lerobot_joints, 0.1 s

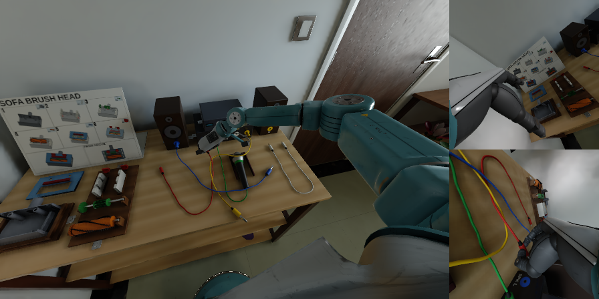R joints 88 40 -99 83 111 -33 -80, 594 -129 56, 46 6 -88, -14 99 0, 2, tips 18 34 106, 18 57 108, 6 45 63. L joints 102 73 -39 114 88 -109 36, 418 379 418, 0 0 -100, -100 0 0, 96, tips 15 12 123, 21 -106 124, 4 -106 125. Torso joints 257. Base. Head -23 47. Camera 162 -31 531, 63 -27 -73, -39 -92 0
{"right_j1.pos": 88.3, "right_j2.pos": 39.6, "right_j3.pos": -99.1, "right_j4.pos": 83.0, "right_j5.pos": 110.9, "right_j6.pos": -32.8, "right_j7.pos": -80.3, "right_grip.pos": 2, "right_thumb_x.pos": 17.9, "right_thumb_y.pos": 34.1, "right_thumb_z.pos": 106.2, "right_index_x.pos": 18.4, "right_index_y.pos": 56.7, "right_index_z.pos": 108.1, "right_middle_x.pos": 6.2, "right_middle_y.pos": 44.6, "right_middle_z.pos": 63.2, "left_j1.pos": 101.9, "left_j2.pos": 73.3, "left_j3.pos": -39.2, "left_j4.pos": 113.5, "left_j5.pos": 87.8, "left_j6.pos": -109.2, "left_j7.pos": 35.5, "left_grip.pos": 100, "left_thumb_x.pos": 15.2, "left_thumb_y.pos": 12.0, "left_thumb_z.pos": 123.1, "left_index_x.pos": 21.2, "left_index_y.pos": -105.6, "left_index_z.pos": 124.2, "left_middle_x.pos": 4.1, "left_middle_y.pos": -106.2, "left_middle_z.pos": 125.3, "t1.pos": 257.1, "forward.pos": 0.0, "left.pos": 0.0, "turn_left.pos": 0.0, "pan.pos": -23.2, "tilt.pos": 47.0}

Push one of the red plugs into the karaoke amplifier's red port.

{"right_j1.pos": 90.1, "right_j2.pos": 45.0, "right_j3.pos": -100.3, "right_j4.pos": 83.1, "right_j5.pos": 111.8, "right_j6.pos": -32.4, "right_j7.pos": -77.5, "right_grip.pos": 0, "right_thumb_x.pos": 17.9, "right_thumb_y.pos": 38.1, "right_thumb_z.pos": 104.9, "right_index_x.pos": 19.1, "right_index_y.pos": 51.9, "right_index_z.pos": 105.8, "right_middle_x.pos": 6.2, "right_middle_y.pos": 44.6, "right_middle_z.pos": 63.1, "left_j1.pos": 102.1, "left_j2.pos": 73.1, "left_j3.pos": -39.2, "left_j4.pos": 113.4, "left_j5.pos": 87.8, "left_j6.pos": -109.4, "left_j7.pos": 35.5, "left_grip.pos": 100, "left_thumb_x.pos": 15.2, "left_thumb_y.pos": 12.0, "left_thumb_z.pos": 123.1, "left_index_x.pos": 21.2, "left_index_y.pos": -105.6, "left_index_z.pos": 124.2, "left_middle_x.pos": 4.1, "left_middle_y.pos": -106.2, "left_middle_z.pos": 125.3, "t1.pos": 256.2, "forward.pos": 0.2, "left.pos": 0.0, "turn_left.pos": 0.0, "pan.pos": -23.0, "tilt.pos": 47.0}
